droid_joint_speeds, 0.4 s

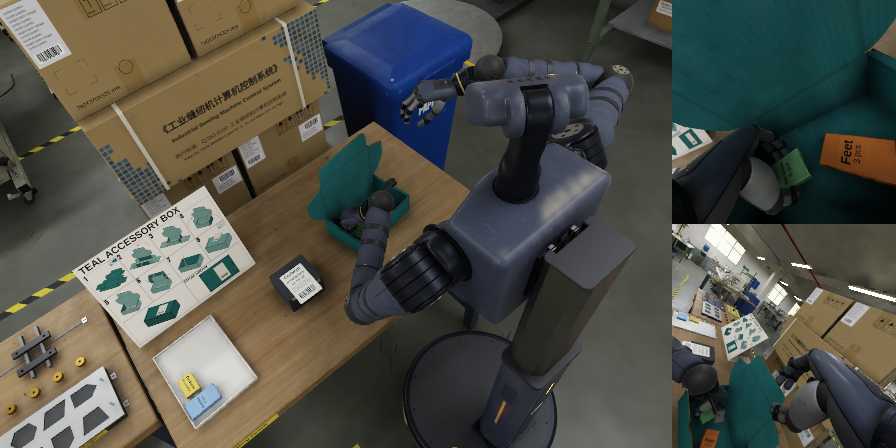R joints 56 71 -48 128 91 -37 -3, 469 -141 1181, 29 41 -87, 50 71 50, 25, tips 15 27 124, 24 67 125, 6 67 125, -10 40 66, -22 39 60. L joints 25 9 -51 88 -10 -86 72, 528 53 817, 0 0 -100, -92 -39 0, 41, tips 15 -17 124, 23 -73 125, 6 -74 125, -10 -42 56, -22 -42 51. Torso joints 780. Base. Camera -263 525 2047, 55 -28 -79, -60 -79 -14

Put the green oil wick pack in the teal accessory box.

[0.00, 0.00, 0.00, 0.00, 0.00, 0.00, 0.00, 0.73, 0.000, 0.000, 0.000, 0.000, 0.000, 0.000, 0.000, 0.000, 0.000, 0.000, 0.000, 0.000, 0.000, 0.000, 0.000, 0.00, 0.00, 0.00, 0.00, 0.00, 0.00, 0.00, 0.48, -0.002, 0.028, 0.001, 0.000, -0.021, 0.001, 0.000, -0.019, 0.001, 0.000, 0.000, 0.000, 0.000, 0.000, 0.000, 0.000, 0.000, 0.000, 0.000]
